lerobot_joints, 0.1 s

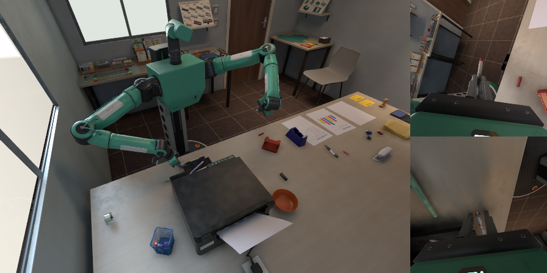R joints 73 72 -105 128 -104 46 -24, 407 -250 15, 8 42 -91, -98 20 0, 25. L joints 115 40 -134 96 -63 112 -56, 482 366 213, -64 42 -65, 71 0 -70, 8. Torso joints 580. Base. Camera 1121 -570 927, -60 44 -67, 61 80 -2
{"right_j1.pos": 73.3, "right_j2.pos": 72.3, "right_j3.pos": -105.3, "right_j4.pos": 127.6, "right_j5.pos": -103.8, "right_j6.pos": 45.6, "right_j7.pos": -24.0, "right_grip.pos": 23, "left_j1.pos": 115.5, "left_j2.pos": 40.4, "left_j3.pos": -133.6, "left_j4.pos": 96.3, "left_j5.pos": -62.9, "left_j6.pos": 111.6, "left_j7.pos": -56.3, "left_grip.pos": 8, "t1.pos": 579.7, "forward.pos": 0.0, "left.pos": 0.0, "turn_left.pos": 0.0}

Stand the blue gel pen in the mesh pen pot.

{"right_j1.pos": 73.0, "right_j2.pos": 72.0, "right_j3.pos": -105.4, "right_j4.pos": 127.5, "right_j5.pos": -104.8, "right_j6.pos": 45.1, "right_j7.pos": -23.5, "right_grip.pos": 0, "left_j1.pos": 115.4, "left_j2.pos": 40.3, "left_j3.pos": -133.6, "left_j4.pos": 96.1, "left_j5.pos": -62.9, "left_j6.pos": 111.7, "left_j7.pos": -56.5, "left_grip.pos": 7, "t1.pos": 579.2, "forward.pos": 0.0, "left.pos": 0.1, "turn_left.pos": 0.0}
